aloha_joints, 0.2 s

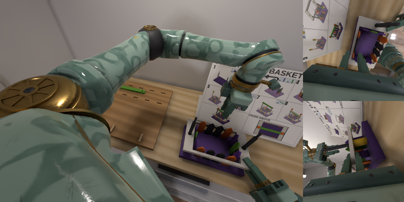R joints 25 27 -45 89 -60 39 -20, 471 -3 892, 32 95 0, -1 0 -100, 12. L joints 95 32 -88 93 -128 111 -30, 509 149 995, -1 1 -100, -81 -58 0, 24. Torso joints 334. Base. Head 54 47. Camera 115 64 1370, 40 55 -73, 81 -59 0
[1.651, 0.565, -1.542, 1.621, -2.230, 1.935, -0.524, 0.22, 0.434, 0.468, -0.777, 1.555, -1.049, 0.675, -0.342, 0.11, 0.334, 0.000, 0.000, 0.000, 0.938, 0.816]

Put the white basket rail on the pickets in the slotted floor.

[1.678, 0.576, -1.540, 1.629, -2.217, 1.956, -0.536, 0.22, 0.434, 0.469, -0.779, 1.559, -1.050, 0.671, -0.338, 0.25, 0.334, 0.000, 0.000, 0.000, 0.938, 0.816]
